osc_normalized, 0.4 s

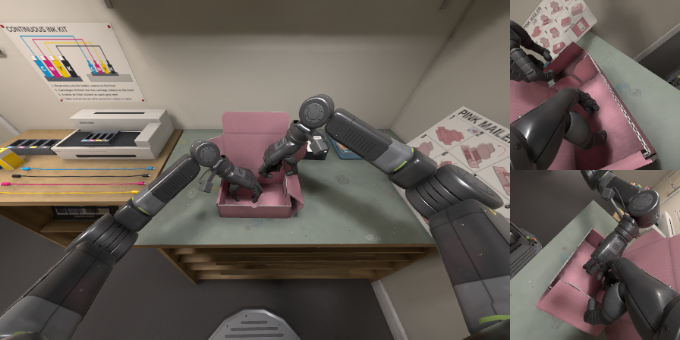R 496 -85 117, -1 -19 -98, 3 98 -19, 23, tips 16 21 106, 16 74 108, 6 44 75, -10 40 66, -21 39 60. L 488 26 18, 0 -2 -100, 2 100 -2, 41, tips 16 -19 124, 22 -76 126, 5 -75 125, -9 -38 58, -21 -38 54. Base. Head -1 38. Camera 133 0 509, 71 -1 -70, -1 -100 0

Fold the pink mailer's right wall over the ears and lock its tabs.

[-0.014, -0.430, -0.062, 0.255, -0.008, -0.001, 0.52, -0.002, -0.004, 0.006, 0.000, 0.000, 0.000, 0.000, 0.000, 0.000, 0.000, 0.000, 0.000, 0.000, 0.000, 0.000, -0.002, -0.006, 0.001, 0.000, 0.000, 0.000, 0.44, 0.000, 0.000, 0.000, 0.000, 0.000, 0.000, 0.000, 0.000, 0.000, 0.000, 0.000, 0.000, 0.000, 0.000, 0.000, 0.000, 0.000, 0.000, 0.000, 0.000]
